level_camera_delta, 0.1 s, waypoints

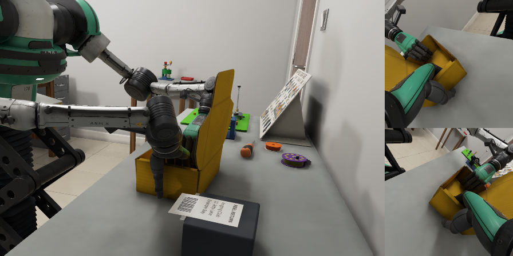R -44 322 661, 1 100 4, 11 -4 99, 23, tips 16 29 124, 21 68 126, 4 66 125, -12 66 121, -27 68 109. L 22 326 866, 3 100 4, 51 -5 86, 14, tips 18 -35 122, 21 -66 125, 4 -63 124, -12 -60 121, -28 -64 109. Base. Camera 344, 2 26 97, 100 -8 0

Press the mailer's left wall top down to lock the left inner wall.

R499501500500500501499t499499501i501501500m500499500r500500500l499501500 L500502500499500500501t500500500i500498501r500501500l500500500 B500500500
